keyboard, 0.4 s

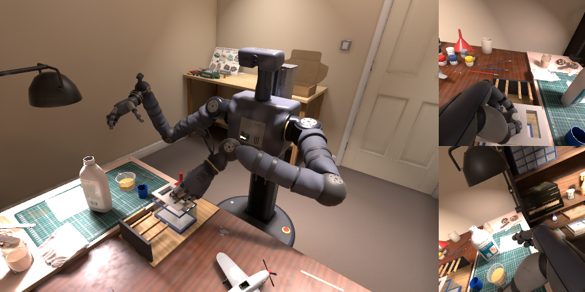R -369 380 912, 36 51 -78, -90 -2 -44, 96, tips 15 -12 123, 21 106 124, 4 106 125, -13 107 122, -28 104 102. L -125 485 597, -65 73 22, 32 0 95, 4, tips 15 -32 124, 16 -57 125, 7 -45 63, -10 -43 56, -22 -42 51. Base. Camera 593, 2 47 89, 100 -4 0

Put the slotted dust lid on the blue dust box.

L> a1 f5 w1 i1 q1 x4
